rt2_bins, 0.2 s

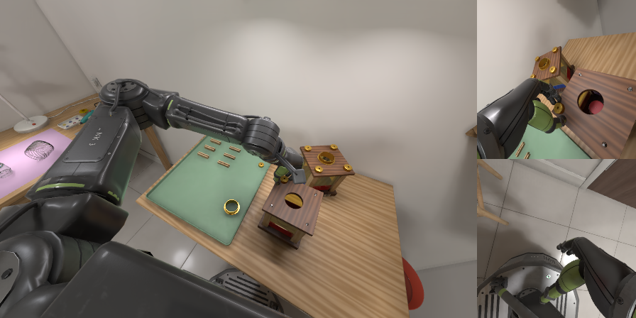R -63 -311 445, 37 52 -77, -37 -67 -64, 96, tips 15 -12 123, 21 106 124, 4 106 125, -13 107 122, -28 104 102. L 412 -17 1016, -1 0 -100, -75 66 1, 31, tips 15 -24 124, 24 -69 125, 6 -70 125, -10 -41 66, -21 -39 60. Base. Head 19 48. Camera 95 26 1424, 63 22 -74, 32 -95 0

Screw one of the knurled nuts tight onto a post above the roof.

0 128 128 128 128 128 128 0 128 128 128 128 128 128 128 128 128 128 128 128 128 128 128 129 128 128 127 128 200 173 128 128 128 128 128 128 128 128 128 128 128 128 128 128 128 128 128 128 128 128
